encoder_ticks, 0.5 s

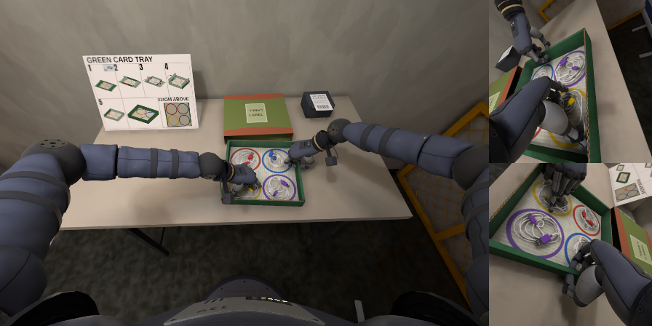R joints 70 41 -101 73 112 -43 -59, 559 -201 823, -2 -10 -99, 25 96 -10, 2, tips 17 34 106, 19 57 108, 7 45 63, -10 43 56, -22 42 51. L joints 69 28 -107 95 57 -30 14, 462 -4 816, 0 0 -100, -38 92 0, 69, tips 15 10 123, 15 -104 124, 6 -44 75, -10 -40 66, -21 -39 60. Torso joints 759. Base. Head 0 54. Camera 123 0 1461, 58 0 -81, 0 -100 0
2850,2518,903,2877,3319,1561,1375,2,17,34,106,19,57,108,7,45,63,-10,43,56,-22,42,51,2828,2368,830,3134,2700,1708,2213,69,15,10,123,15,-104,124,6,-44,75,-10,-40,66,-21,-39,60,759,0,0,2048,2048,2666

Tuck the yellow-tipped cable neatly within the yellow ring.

2849,2518,901,2876,3318,1560,1376,0,18,40,104,20,50,105,7,45,63,-10,43,56,-22,42,51,2830,2360,832,3128,2705,1705,2212,53,15,3,125,15,-89,125,6,-44,74,-10,-40,66,-21,-39,60,759,0,0,2048,2048,2666
